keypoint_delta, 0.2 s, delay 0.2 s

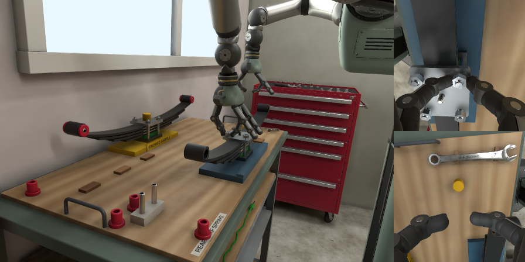R 240 155 1281, 1 100 0, 91 0 -41, 23, tips 0 -21 128, 23 98 133, 0 20 131, -23 102 129. L 109 229 869, 8 100 3, -87 5 50, 14, tips 0 17 144, 23 -94 137, 0 -14 146, -23 -94 137. Base. Camera 343, 1 26 97, 100 -5 0

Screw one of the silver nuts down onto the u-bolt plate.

R500500500t500499500i500504496m500500500r500500500 L499499499524499504473503499t500497499i500500500m500506498r500500500
